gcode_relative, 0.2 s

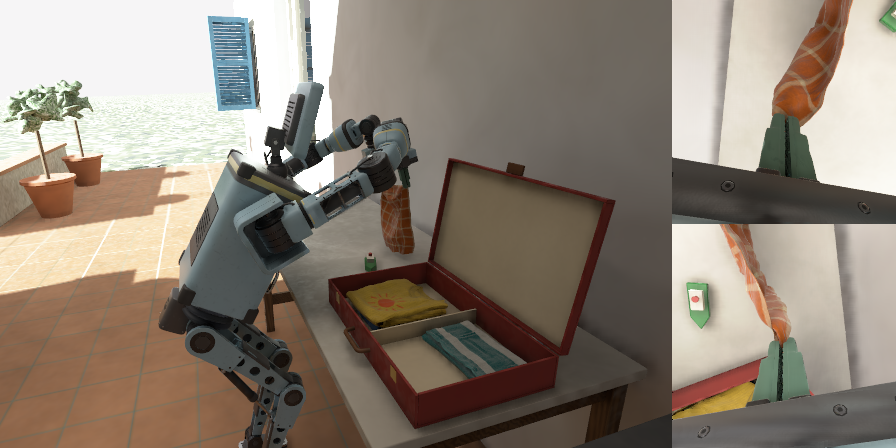R 600 -15 1122, 26 -1 -97, 97 -4 26, 2. L 608 213 1118, 26 0 -97, -97 0 -26, 2. Base. Camera -127 -1388 1480, 30 90 -31, 95 -32 -3

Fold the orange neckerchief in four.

T1 G91 G1 X3.5 Y0.7 Z5.1 A-0.3 B-0.2 C1.1 S0.5
T2 G91 G1 X-2.0 Y3.7 Z5.5 A0.3 B-0.3 C0.2 S0.0
